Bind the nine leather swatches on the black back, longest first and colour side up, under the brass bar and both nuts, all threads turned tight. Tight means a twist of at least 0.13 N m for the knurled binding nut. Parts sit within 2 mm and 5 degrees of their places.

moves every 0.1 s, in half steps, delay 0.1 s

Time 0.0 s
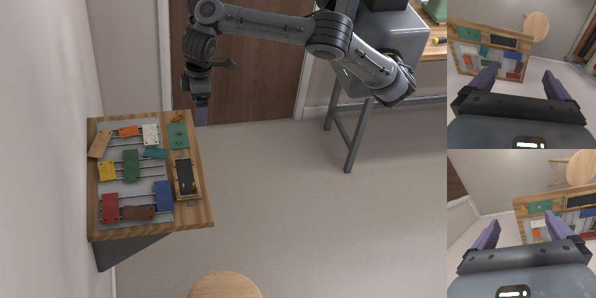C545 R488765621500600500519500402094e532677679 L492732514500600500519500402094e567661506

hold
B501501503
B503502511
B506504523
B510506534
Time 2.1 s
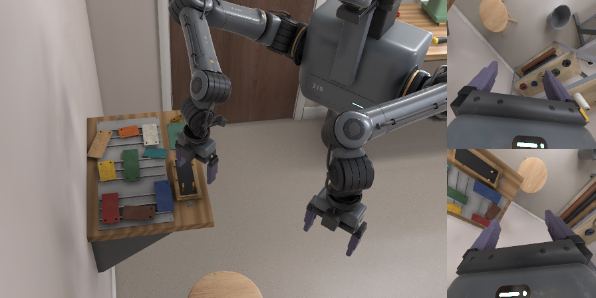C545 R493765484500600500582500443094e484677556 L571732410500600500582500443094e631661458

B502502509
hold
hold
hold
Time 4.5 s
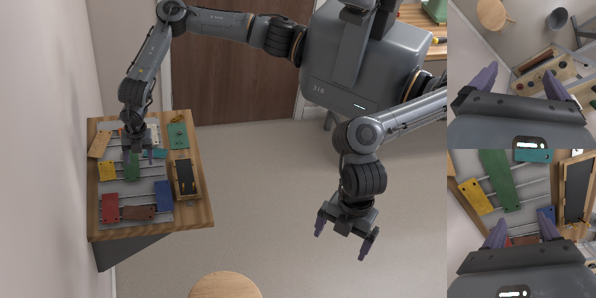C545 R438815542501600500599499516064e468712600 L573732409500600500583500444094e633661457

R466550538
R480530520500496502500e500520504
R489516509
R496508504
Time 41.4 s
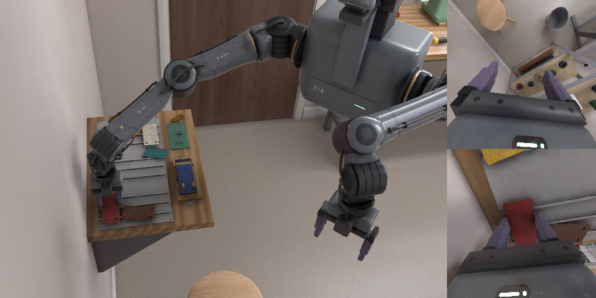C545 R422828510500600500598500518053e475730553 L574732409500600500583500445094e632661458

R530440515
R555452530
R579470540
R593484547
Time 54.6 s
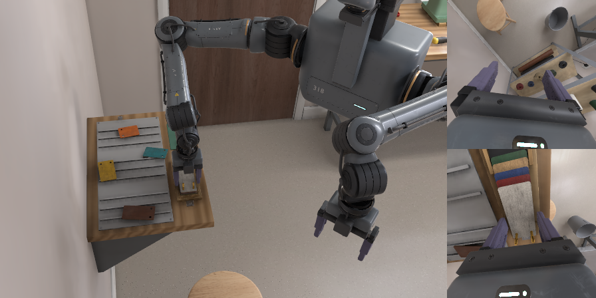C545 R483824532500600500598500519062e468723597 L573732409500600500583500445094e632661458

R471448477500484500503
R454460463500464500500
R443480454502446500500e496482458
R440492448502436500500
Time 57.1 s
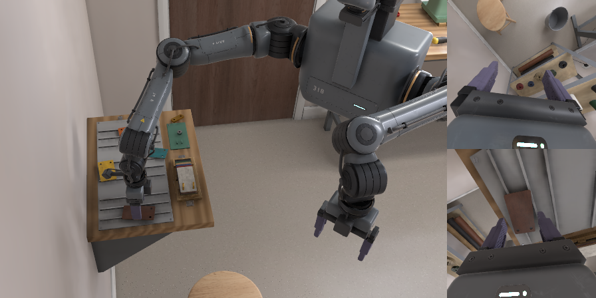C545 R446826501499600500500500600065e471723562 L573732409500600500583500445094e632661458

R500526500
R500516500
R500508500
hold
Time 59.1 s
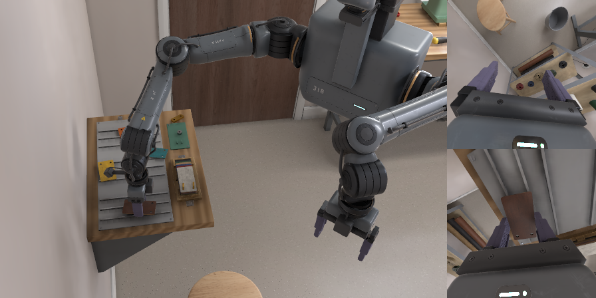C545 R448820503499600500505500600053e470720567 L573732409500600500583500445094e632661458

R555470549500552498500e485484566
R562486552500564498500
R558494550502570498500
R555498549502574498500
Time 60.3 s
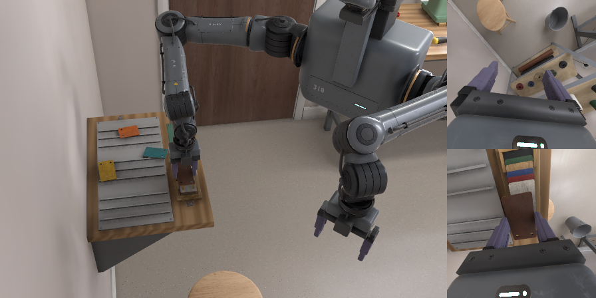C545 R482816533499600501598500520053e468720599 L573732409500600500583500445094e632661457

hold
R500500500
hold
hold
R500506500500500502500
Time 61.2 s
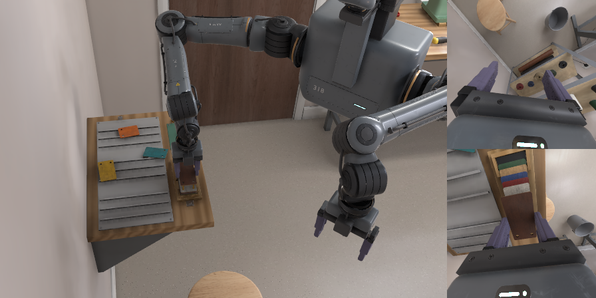C545 R482818533499600501598500518053e468721599 L573732409500600500583500445094e632661457

R500526500
R500530500
R500528500
R500518500
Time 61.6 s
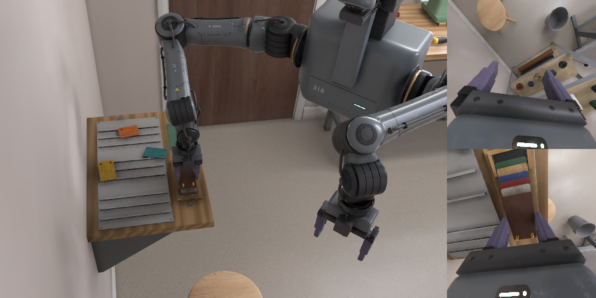C545 R482824533500600501598500519053e468723597 L573732409500600500583500445094e632661457

R500508500
hold
hold
hold
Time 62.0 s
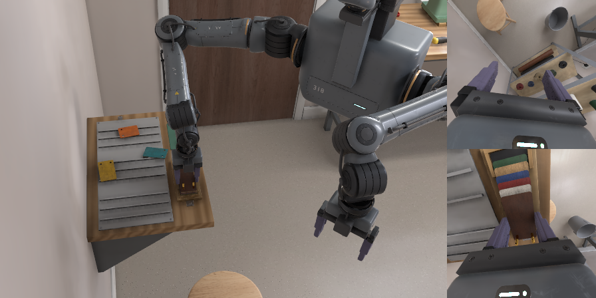C545 R482825533499600501598500519053e468724597 L573732409500600500583500445094e632661457

hold
hold
R500500500500500500510
R500500500500500500509
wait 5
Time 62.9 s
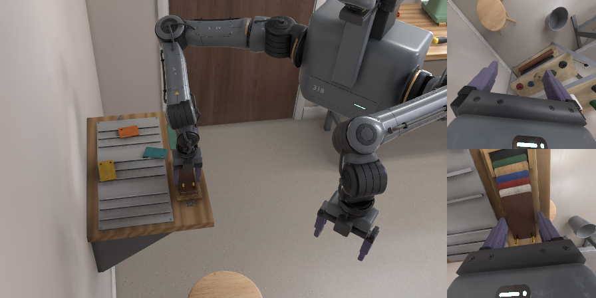C545 R482825533499600501598500519062e468724597 L573732409500600500583500445094e632661457

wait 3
R498486500
R492474501
R466474506
R437482513500498500503
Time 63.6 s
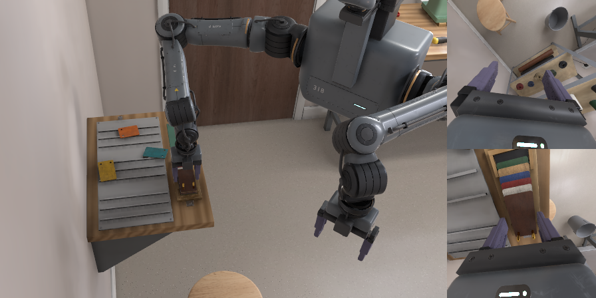C545 R479821534499600500598501519062e468722599 L573732409500600500583500445094e632661457

R413490517
R399496519500496500500
R393500519500494500500
R391502519500494502500e498492496
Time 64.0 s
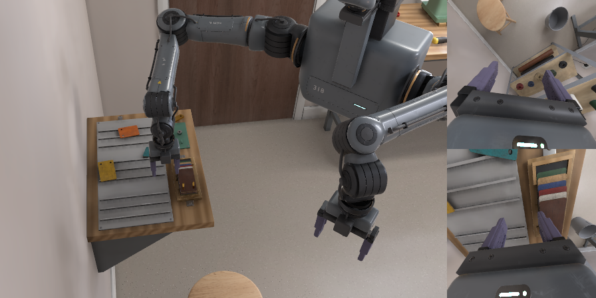C545 R458820538500600500598500522065e469721603 L573732409500600500583500445094e632661457

R391504519500494502500
R393504517498494502500
R393504519500494502500
R395504519500494502500
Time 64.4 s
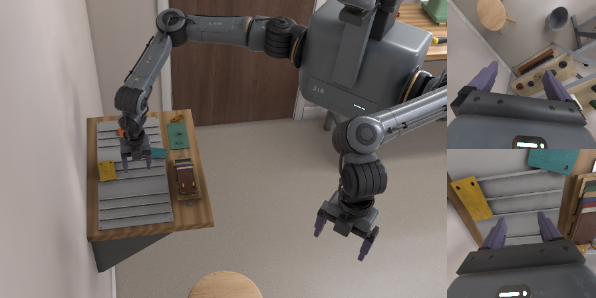C545 R434821542499600500597501526065e468721599 L573732409500600500583500445094e632661458

R401504518
R413504517500498500500
R437502511500498500500
R460502506500498502500
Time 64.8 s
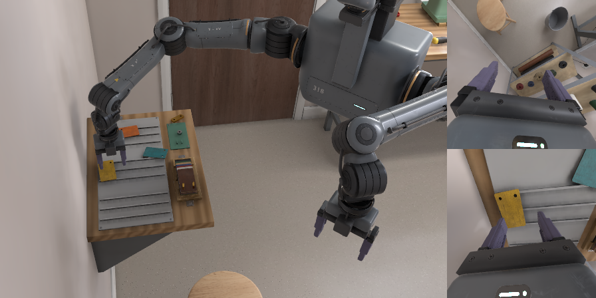C545 R415821545499600500596501529065e467723589 L573732409500600500583500445094e632661458

R480502504
R492502503
R496500500
hold
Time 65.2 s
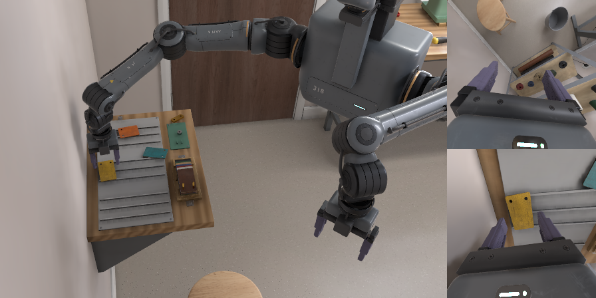C545 R413821546499600500596501529065e467723587 L573732409500600500583500444094e632661458

hold
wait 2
R500514500
R500528500
R500534500502500498500
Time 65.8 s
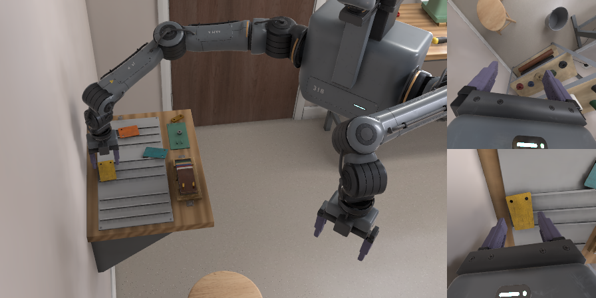C545 R413824546499600500596501529065e467725586 L573732409500600500583500445094e632661458

R498534500
R500526498
R500516502
R500506500
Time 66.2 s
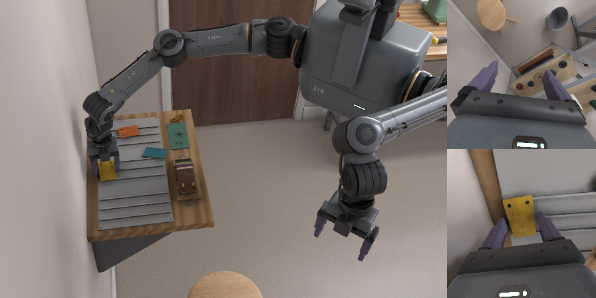C545 R413830546500600501596500529065e468728583 L573732409500600500583500445094e632661458

hold
hold
R500500500500500500485
hold
hold
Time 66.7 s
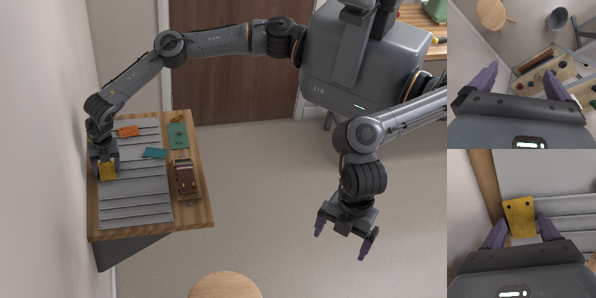C545 R413830545500600501596500529065e468728583 L573732409500600500583500445094e632661458

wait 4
R500500500500500500496
hold
hold
R500486500
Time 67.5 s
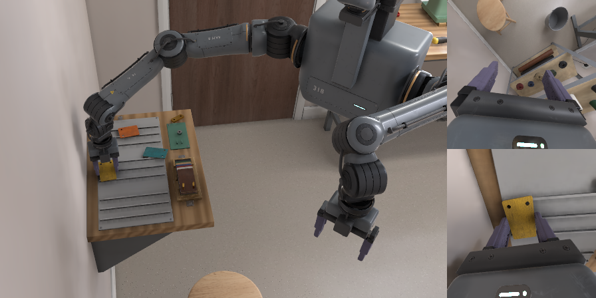C545 R413830545500600501596500529053e468728583 L573732409500600500583500445094e632661458

R504468500500498500500e498476516
R520454496500490500500e495464533
R540452494500476500500
R557464490500452498500
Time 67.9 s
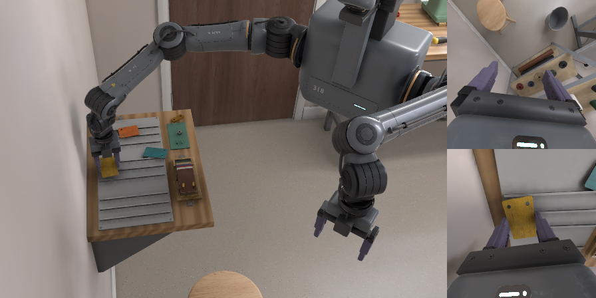C545 R419821544499600501591501542053e467722590 L573732409500600500583500444094e632661458

R567478487500432498500
R569488487500422498500
R567492489500418498500
R561494490500416498500
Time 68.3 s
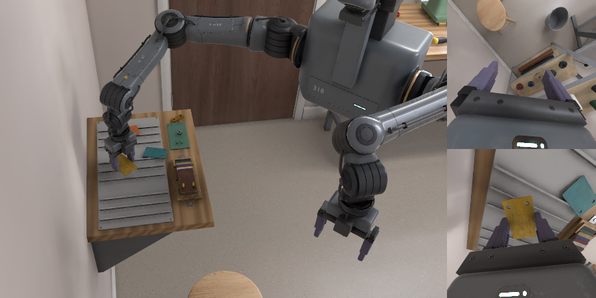C545 R432818542500600500558500582053e468718598 L573732409500600500583500445094e632661458

R559496488500414500500e502486516
R557498488500414500500
R555498488500412498500
R555498490500412498500
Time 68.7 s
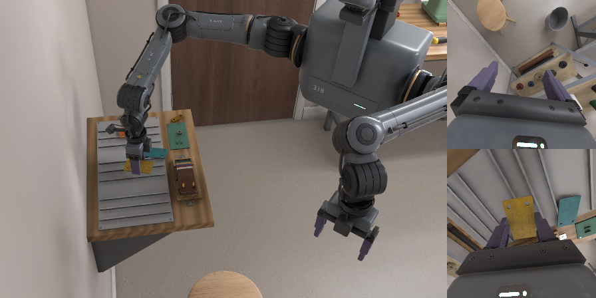C545 R445817540500600500495500600053e468716601 L573732409500600500583500444094e632661457

R555498490500412500500
R555498490500414500500
R557498488500414498500e500492500
R557496488500412498500e498490498
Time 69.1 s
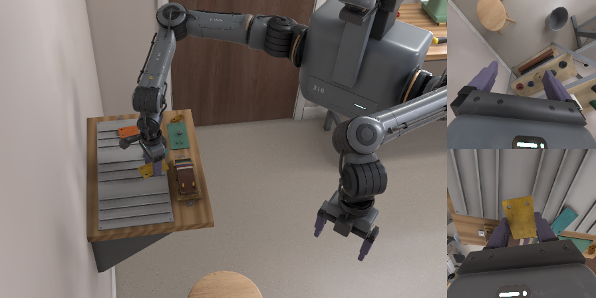C545 R457817537500600500434500575053e468716602 L573732409500600500583500445094e632661457

R559496490500414500500e498494498
R561498490500416500500e499498492
R565498487500418498500e497494490
R565498487500426498500e497494486
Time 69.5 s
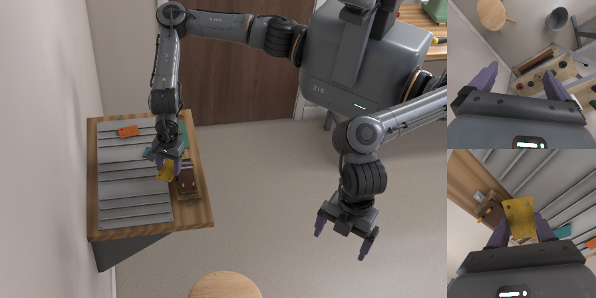C545 R471816535500600500402500520053e468714601 L573732409500600500583500445094e632661458

R561496488500436500500e496494484
R549498491500454500500
R532500495500474500500
R518500498500488500500
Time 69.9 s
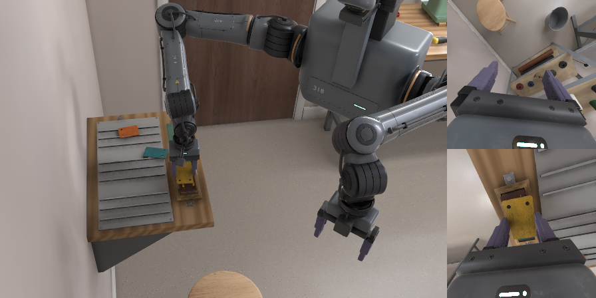C545 R482816533500600500401500484053e468714597 L573732409500600500583500445094e632661458

R508500499500496498500
hold
R498500500500500500500
hold
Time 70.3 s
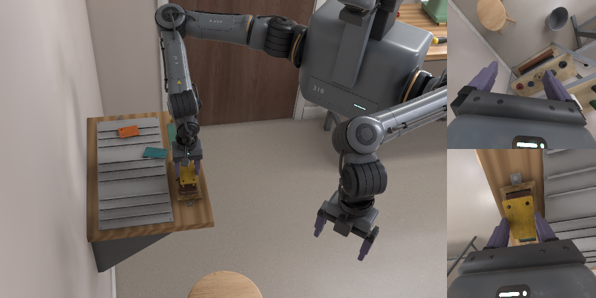C545 R483816533500600500402500482053e468714597 L573732409500600500583500445094e632661458

hold
R500504500
R500508500
R500512500
R500512498
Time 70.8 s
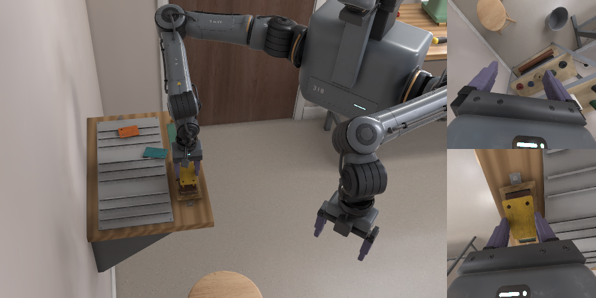C545 R483818533500600500402500482053e468714596 L573732409500600500583500445094e632661458

R500516498
R500522500
R500526502
R500524500
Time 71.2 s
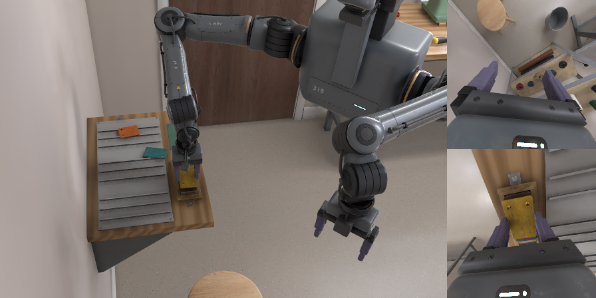C545 R482822533500600499402500482054e467716595 L573732409500600500583500445094e632661458

R502518500
R502508500
hold
R498500500
hold
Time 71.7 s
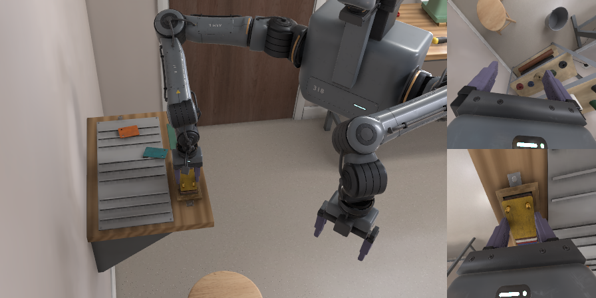C545 R483824533500600500402500482053e467717594 L573732409500600500583500445094e632661458

R500500500
R500500500500500500510
R500500500500500500509
hold
hold
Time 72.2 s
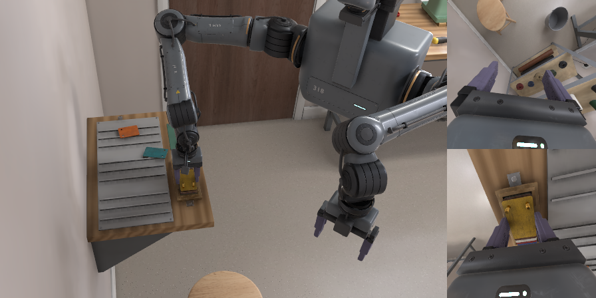C545 R483824533500600500402500482063e467717594 L573732409500600500583500445094e632661458

hold
hold
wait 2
R498486504
R493474511500504500500
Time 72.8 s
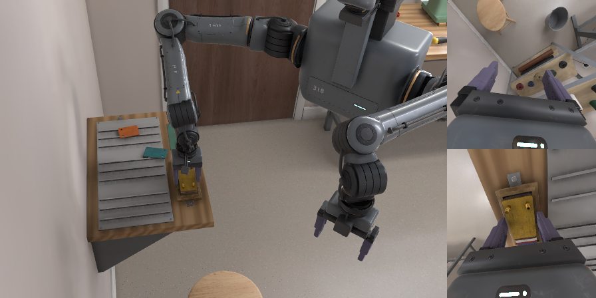C545 R482823533500600500402500482062e467717595 L573732409500600500583500445094e632661458

R479474528498524500500
R467484546498548498503
R459490555496566496500
R457496553496578496500
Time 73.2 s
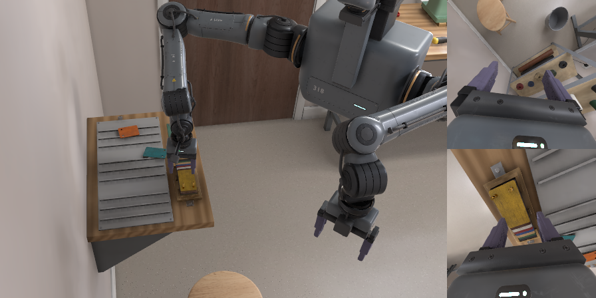C545 R476819541501600497401501514062e470717609 L573732409500600500583500444094e632661458

R459498553498584496500
R463500550498586496500
R463502550498588496500
R463502548497588494500
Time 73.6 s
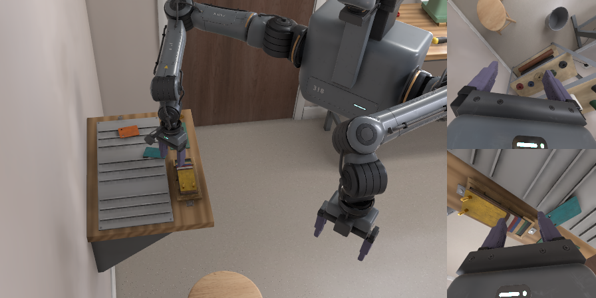C545 R466819554501600494437506577065e475719623 L573732409500600500583500445094e632661458

R461502548495588494500
R461504550497584492500
R463508552497576492500
R463510548497568494500
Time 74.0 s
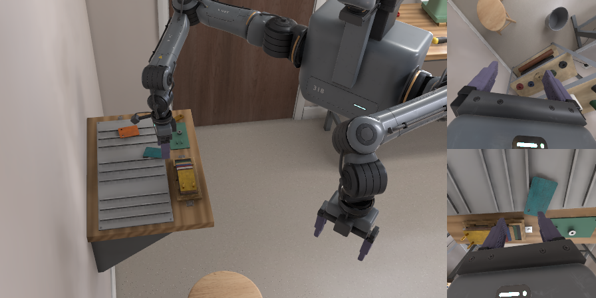C545 R459820564502600490487510599065e480719633 L573732409500600500583500445094e632661458

R470512539500548496500e517508524 Le500498500
R481510526500528498500
R489506511498514498500
hold
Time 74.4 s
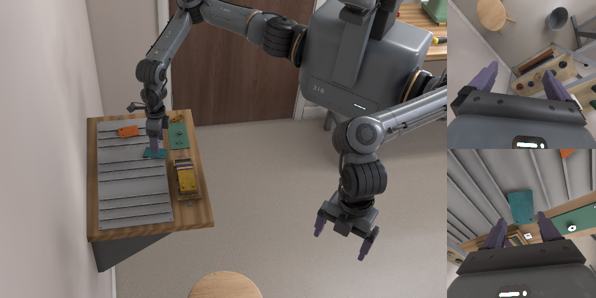C545 R454822570502599489513511598065e483721637 L573732409500600500583500445094e632661458

R500502502
hold
R500500500
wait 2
R504512498
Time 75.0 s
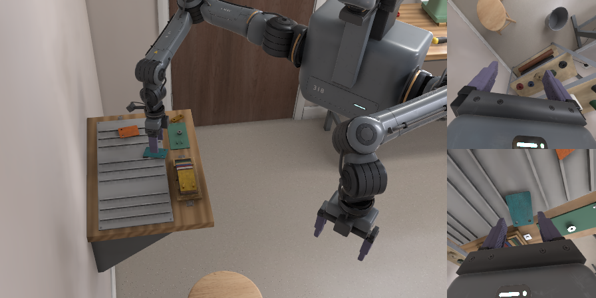C545 R454822570502599489513511599065e483721637 L573732409500600500583500445094e632661458

R506526497
R506534497
R504534496
R502526496
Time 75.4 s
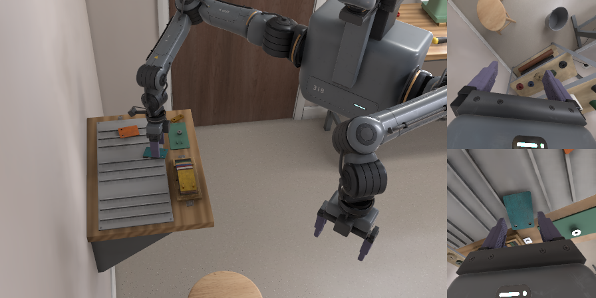C545 R455830569502599489513511599065e481720634 L573732409500600500583500445094e632661458

R500514498
R500506500
hold
hold
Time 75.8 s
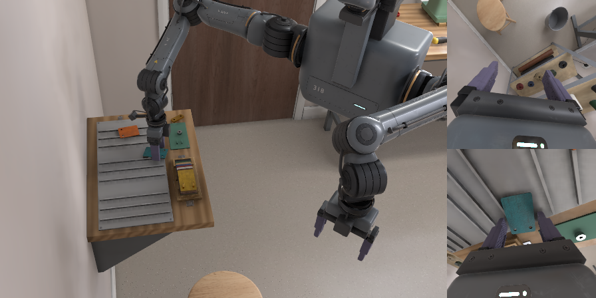C545 R455831569502599489513511599065e480720632 L573732409500600500583500445094e632661458

R500500500500500500485
hold
hold
hold
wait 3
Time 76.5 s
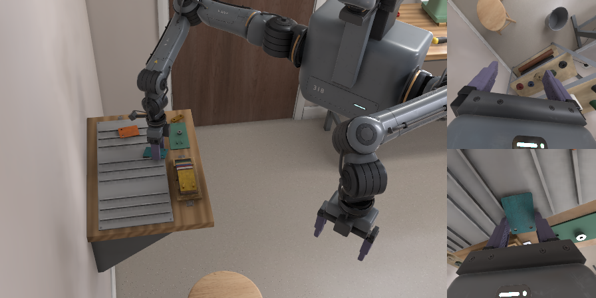C545 R455831569502599489513511599053e480720632 L573732409500600500583500445094e632661458

hold
R500486500500500500496
R502470498
R509456487500504500500
R519450472502512500500
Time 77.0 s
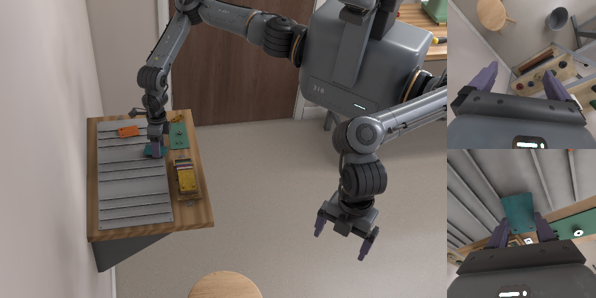C545 R456825568502599488514511598053e482720635 L573732409500600500583500445094e632661458

R533458452504530498500
R542472437506548495500
R545484435507560493500
R544490437508564495500
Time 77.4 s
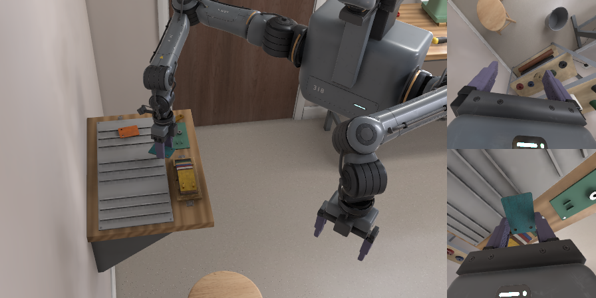C545 R464818556501600492546507589053e477719627 L573732409500600500583500445094e632661458

R542494439508566495500
R542496439506568495500
R544496437506568497500
R544496439506566499500
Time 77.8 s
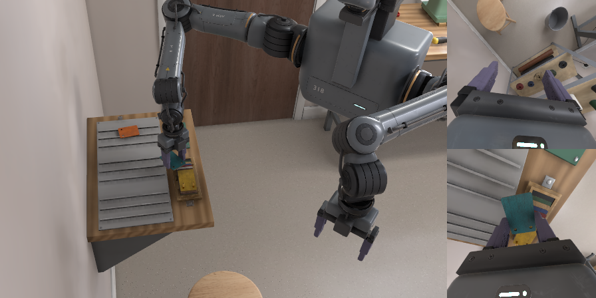C545 R475817541501600497586501550053e471717611 L573732409500600500583500445094e632661458

R542494439506558499500
R538496444504548498500
R530498457502532500500
R519498472502518500500
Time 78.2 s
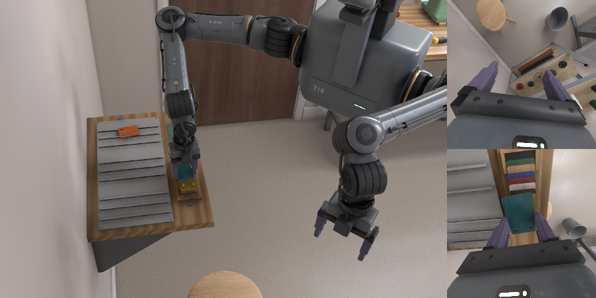C545 R483816530500600500598500522053e467717596 L573732409500600500583500445094e632661458

R508498485502510500500
R503498494500504500500
hold
hold
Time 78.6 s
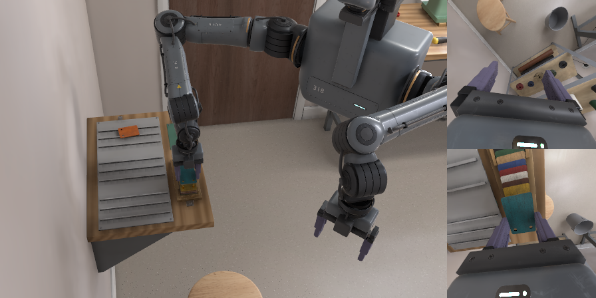C545 R483816529500600500598500519053e467717594 L573732409500600500583500444094e632661458

hold
R500506500
R500510500e499498492
R500512500
R498512500
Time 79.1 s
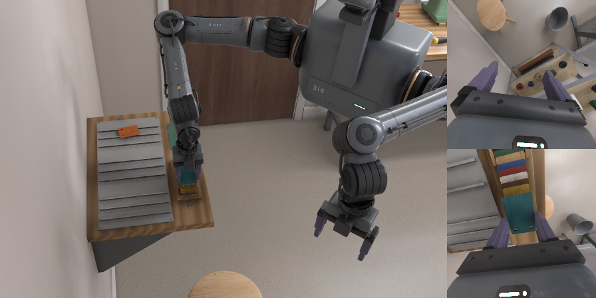C545 R483817529501600500598499519053e467717593 L573732409500600500583500445094e632661458

R500524502
R500534500
R500526498
R500510500
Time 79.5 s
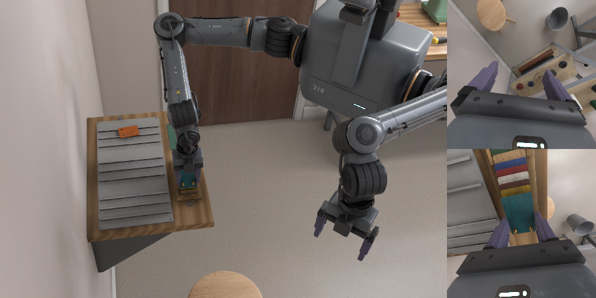C545 R483823529501600500598499519053e467719591 L573732409500600500583500445094e632661457

R500502500
hold
hold
hold
R500500500502500500510
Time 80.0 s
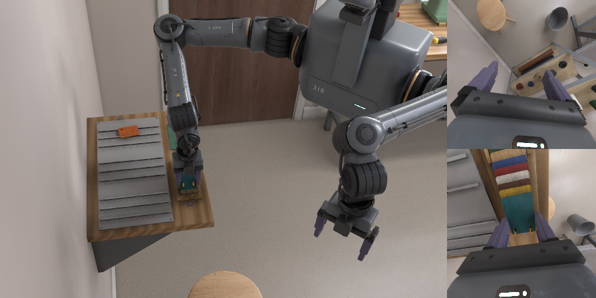C545 R483823529501600500598499519053e467720591 L573732409500600500583500445094e632661458

R500500500502500500509
hold
hold
hold
